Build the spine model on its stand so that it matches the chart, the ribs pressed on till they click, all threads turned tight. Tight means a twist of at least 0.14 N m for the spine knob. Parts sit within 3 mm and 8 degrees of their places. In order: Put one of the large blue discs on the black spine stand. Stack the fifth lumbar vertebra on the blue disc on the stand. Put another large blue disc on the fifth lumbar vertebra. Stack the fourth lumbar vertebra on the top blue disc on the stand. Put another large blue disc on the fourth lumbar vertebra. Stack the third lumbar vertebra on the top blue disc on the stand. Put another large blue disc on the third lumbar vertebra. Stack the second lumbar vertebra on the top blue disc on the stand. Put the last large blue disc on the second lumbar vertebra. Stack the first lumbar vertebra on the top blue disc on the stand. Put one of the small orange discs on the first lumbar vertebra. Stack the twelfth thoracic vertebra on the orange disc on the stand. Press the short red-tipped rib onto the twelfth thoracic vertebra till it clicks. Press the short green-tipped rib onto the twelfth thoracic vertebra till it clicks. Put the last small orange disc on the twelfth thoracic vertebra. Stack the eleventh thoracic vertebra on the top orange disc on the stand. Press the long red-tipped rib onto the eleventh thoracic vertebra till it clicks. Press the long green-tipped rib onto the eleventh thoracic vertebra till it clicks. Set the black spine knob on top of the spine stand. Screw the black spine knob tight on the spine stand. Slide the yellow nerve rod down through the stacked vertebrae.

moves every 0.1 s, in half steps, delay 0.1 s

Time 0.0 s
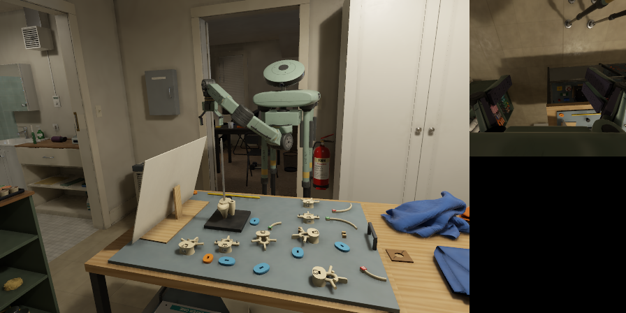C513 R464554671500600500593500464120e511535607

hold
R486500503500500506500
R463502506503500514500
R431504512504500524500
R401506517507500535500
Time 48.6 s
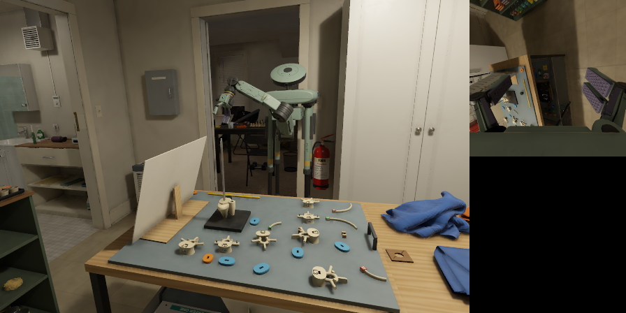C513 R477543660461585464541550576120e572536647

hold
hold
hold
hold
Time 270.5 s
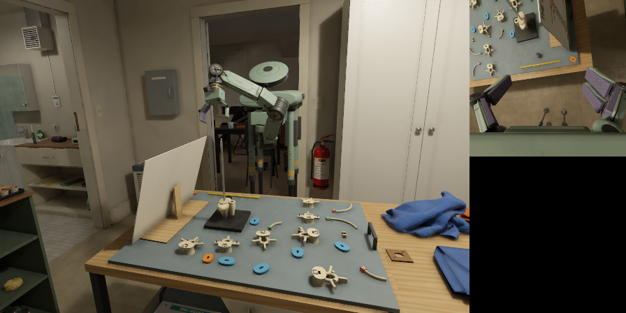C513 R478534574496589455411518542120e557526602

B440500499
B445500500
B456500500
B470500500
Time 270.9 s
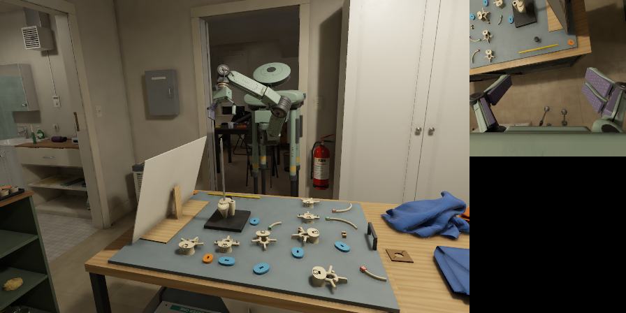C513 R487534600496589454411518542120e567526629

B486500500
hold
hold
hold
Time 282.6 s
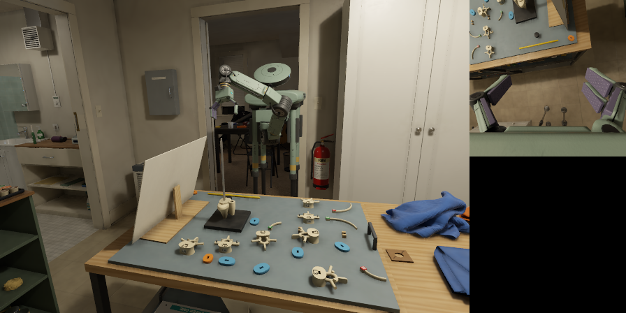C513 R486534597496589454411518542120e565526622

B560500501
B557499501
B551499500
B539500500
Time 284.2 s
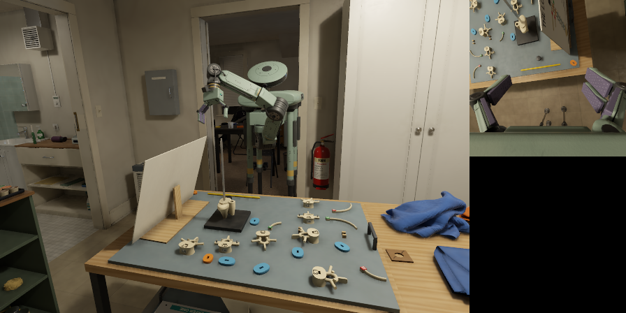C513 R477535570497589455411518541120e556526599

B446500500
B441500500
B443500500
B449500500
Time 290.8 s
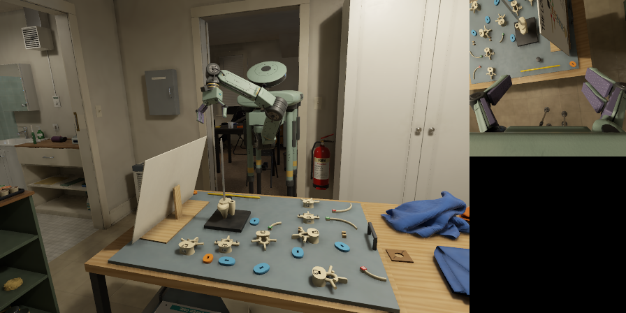C513 R474534566497589454411518541120e554526594

B486500500
B471500500
B455500500
B445500500
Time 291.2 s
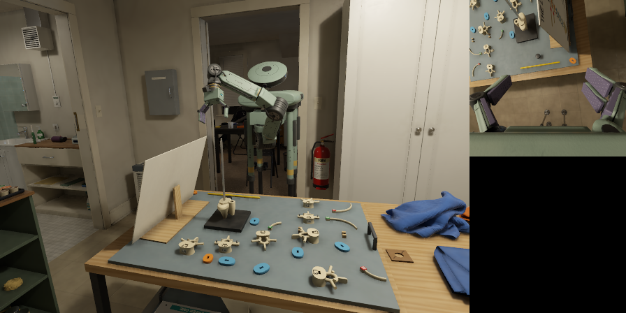C513 R478534576497589455411518541120e557526604

B440500500
B442500500
B448500501
B461500501
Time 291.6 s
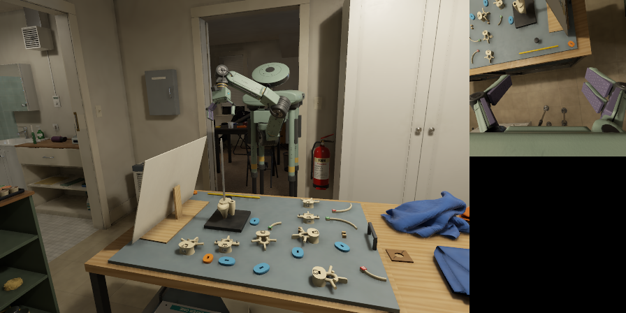C513 R485534596497589454411518541120e563526621

B477500500
hold
hold
hold
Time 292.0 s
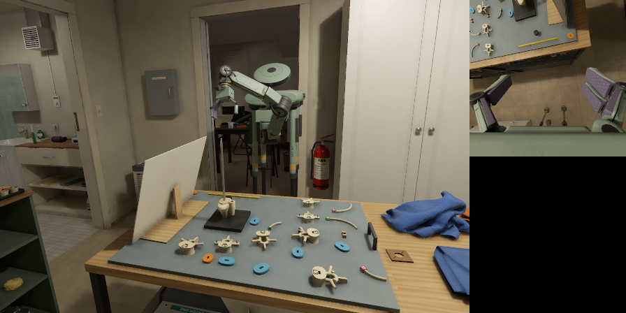C513 R488534604497589454411518541120e567526632

hold
hold
hold
hold
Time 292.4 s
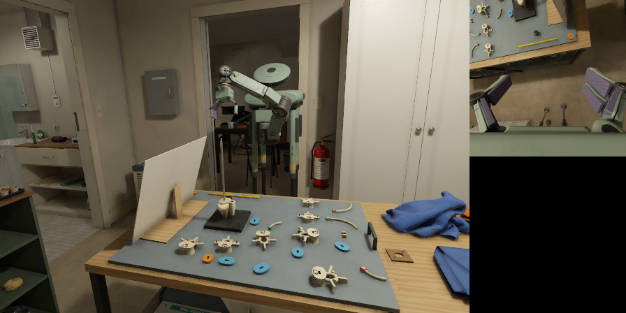C513 R488534604497589454411518541120e567526631

B503500500
B512500500
B527500500
B542500500
B555499501
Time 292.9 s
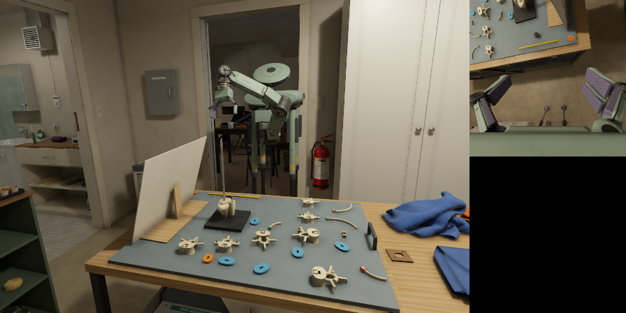C513 R486534600497589454411518541120e566526627

B559499501
B558499500
B552500500
B540500500
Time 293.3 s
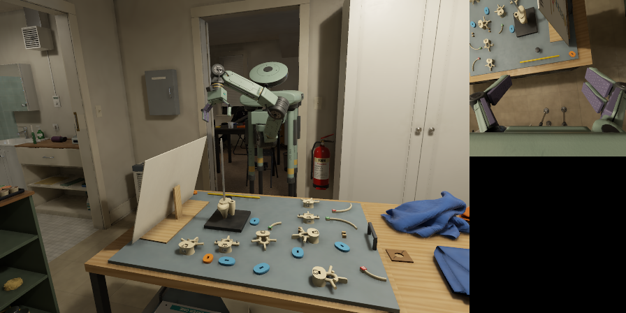C513 R478534577497589454411518541120e558526605

B525500500
hold
hold
hold
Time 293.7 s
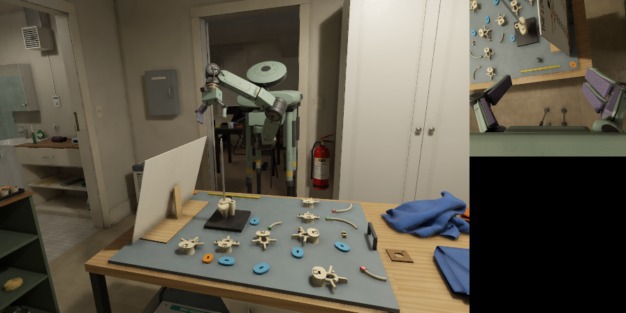C513 R474534566497589455411518541120e553526594

hold
hold
hold
hold
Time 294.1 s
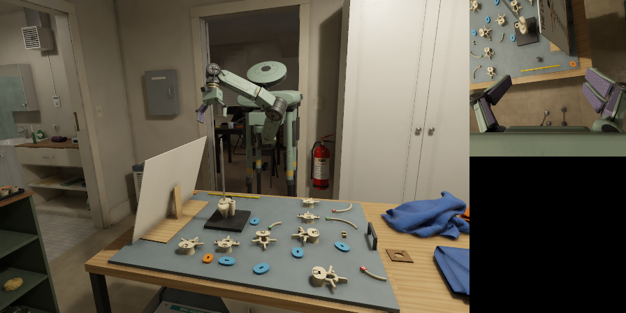C513 R474534567497589454411518541120e554526594

B498500500
B489500500
B474500500
B459500500
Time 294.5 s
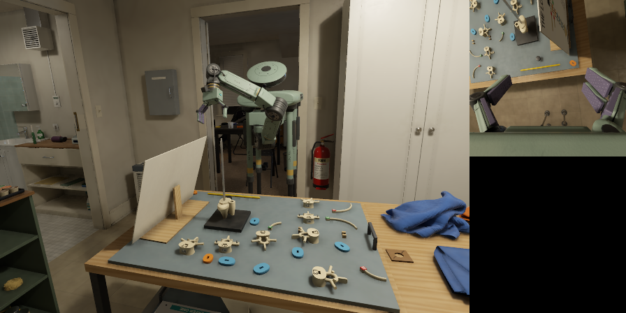C513 R476535570497589455411518541120e555526599

B447500500
B442500500
B441500500
B447500500
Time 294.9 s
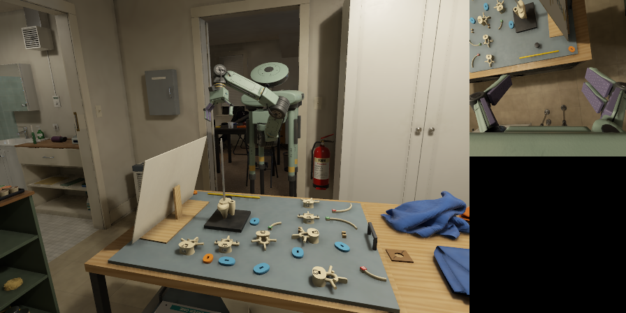C513 R484534593497589454411518541120e563526620

B458500500
B471500500
B487500500
hold
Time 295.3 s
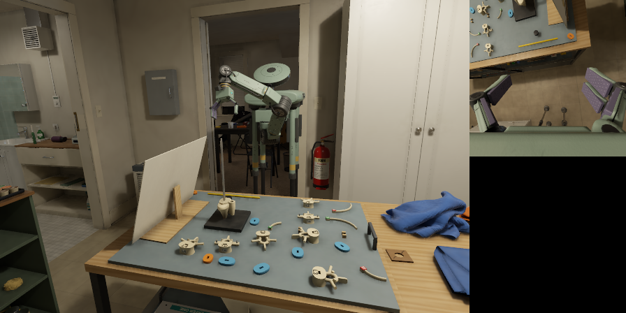C513 R488534606497589454411518541120e567526633

hold
hold
hold
hold
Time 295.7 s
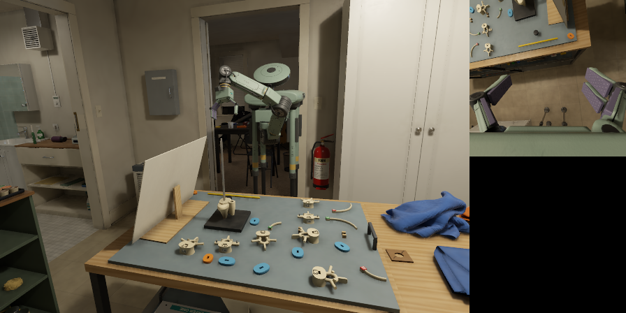C513 R488534604497589454411518541120e567526632

hold
B501500500
B509500500
B522500500
B538500500
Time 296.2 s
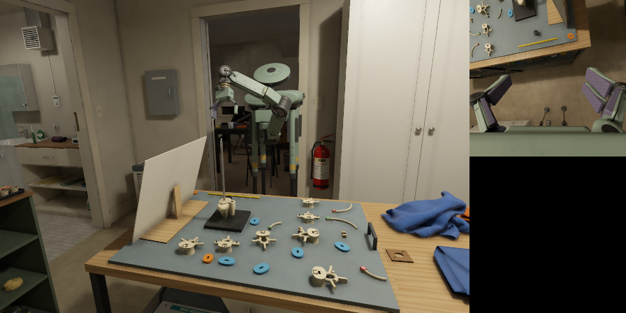C513 R487533603497589454411518541120e566526629

B550500500
B559499500
B559499500
B555499500
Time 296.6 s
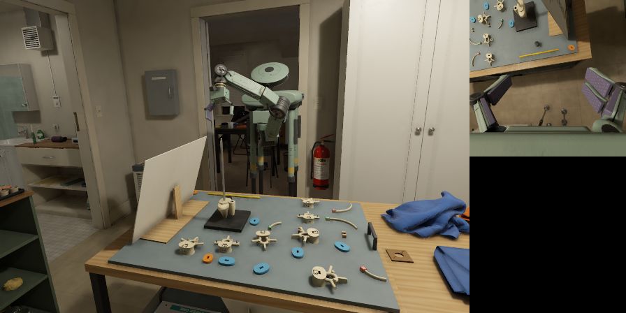C513 R480534582497589454411518541120e558526608

B546500500
B534500500
B517500500
hold
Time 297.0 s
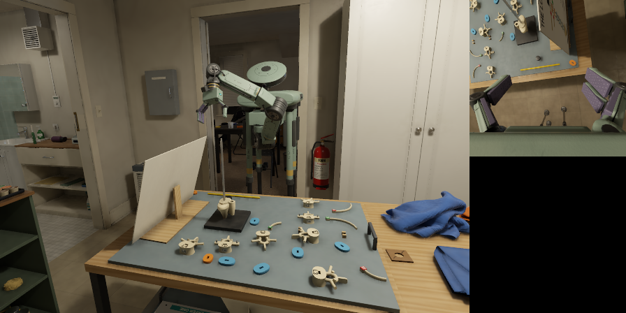C513 R474534566497589455411518541120e553526595

hold
hold
hold
hold
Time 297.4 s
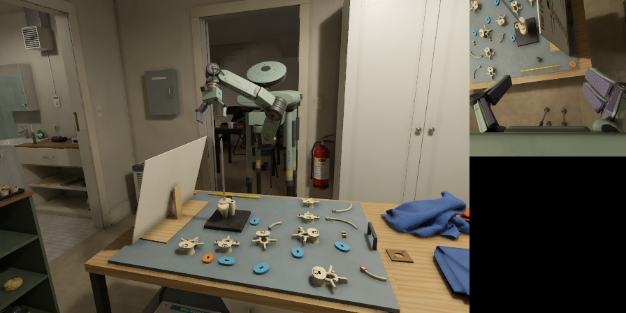C513 R474534566497589454411518541120e553526594

hold
hold
hold
B498500500
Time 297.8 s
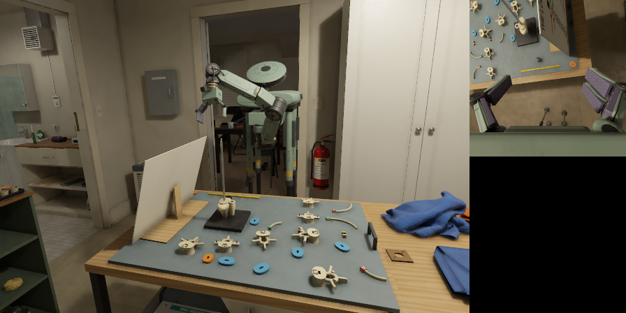C513 R474534566497589454411518541120e553526594

B489500500
B474500500
B459500500
B447500500
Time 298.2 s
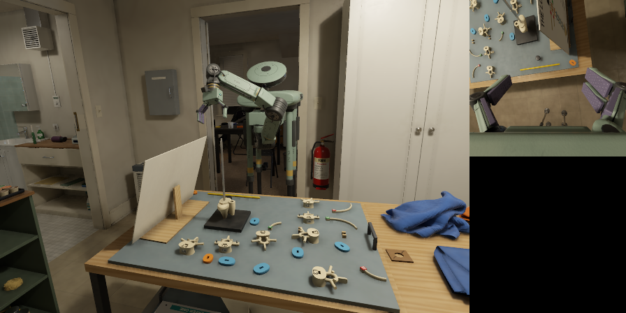C513 R476535572497589455411518541120e556526603

B441500500
B441500500
B448500500
B457500500
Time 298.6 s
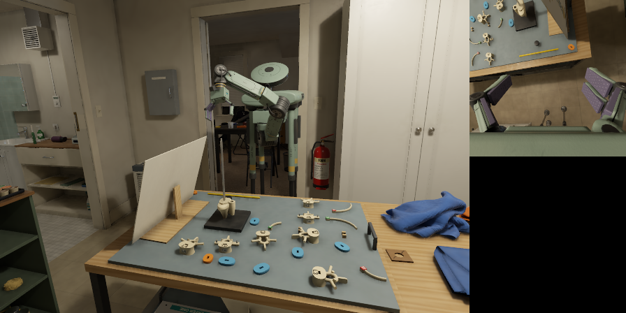C513 R484534595497589454411518541120e564526625

B471500500
B488500500
hold
hold
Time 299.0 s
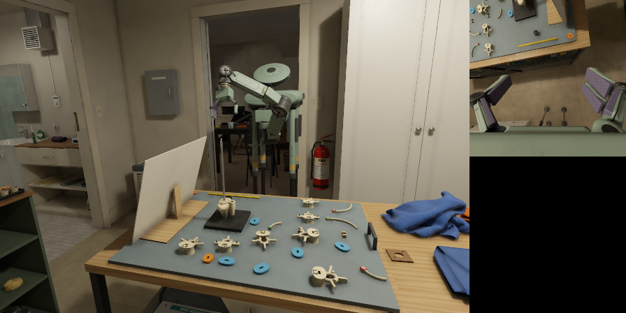C513 R488534605497589454411518541120e567526632

hold
hold
hold
hold
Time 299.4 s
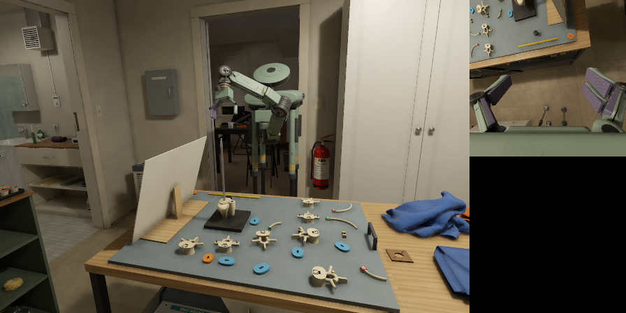C513 R487534604497589454411518541120e567526632

hold
hold
B504500500
B515500500
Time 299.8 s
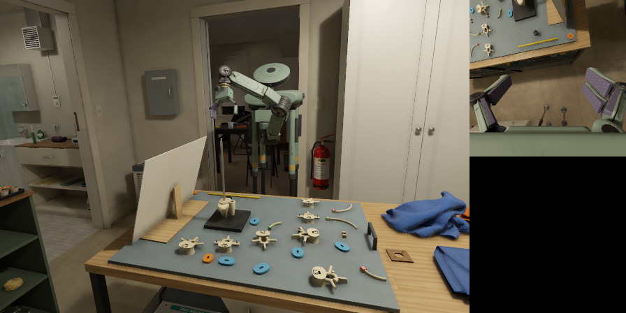C513 R487534604497589454411518541120e566526632

B531500500
B546500500
B555499500
B558499500
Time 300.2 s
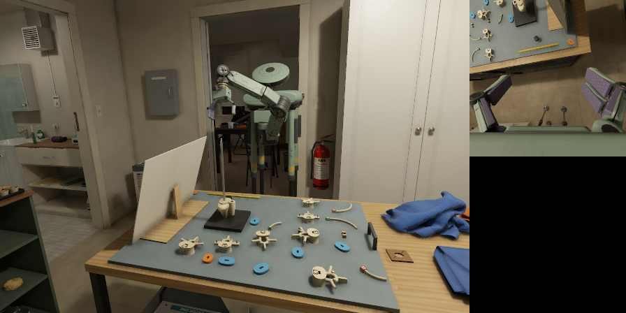C513 R484534594497589454411518541120e563526622

B557500500
B550500500
B538500500
B522500500
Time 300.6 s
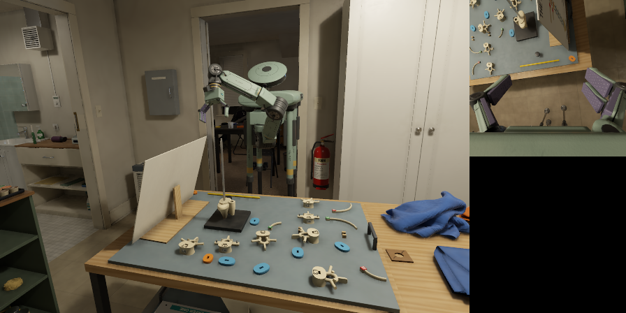C513 R475534569497589455411518541120e554526596

hold
hold
hold
hold
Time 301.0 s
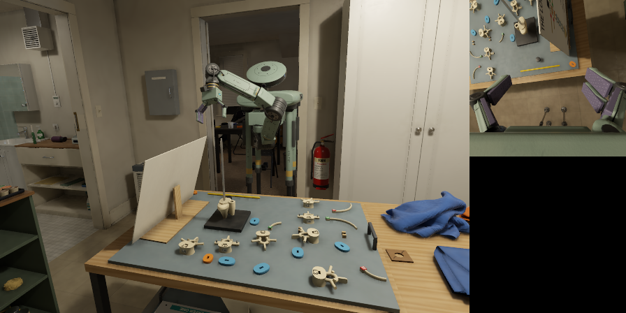C513 R474534567497589454411518541120e553526595

hold
hold
hold
B497500500
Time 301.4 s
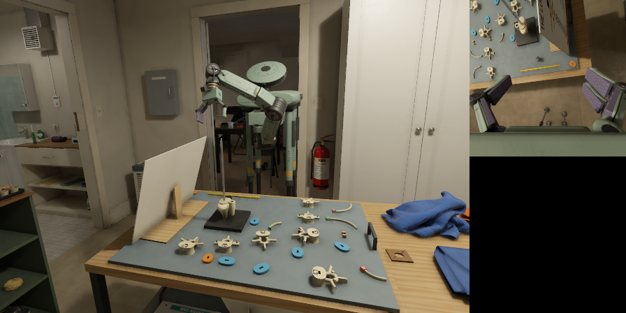C513 R474534567497589454411518541120e553526595

B486500500
B471500500
B456500500
B445500500
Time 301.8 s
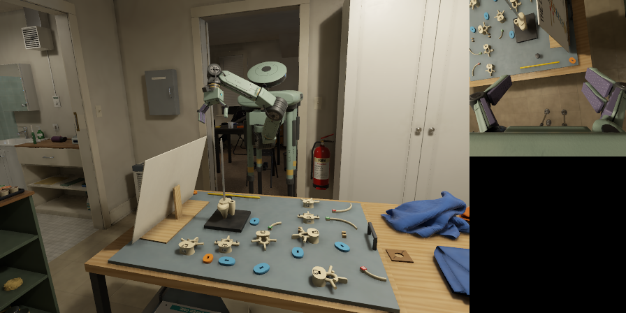C513 R477534576497589455411518541120e557526604

B441500500
B441500500
B449500500
B459500500
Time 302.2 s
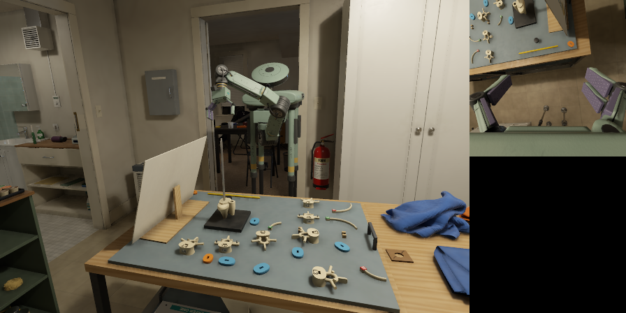C513 R484534597497589454411518541120e563526622

B474500500
hold
hold
hold
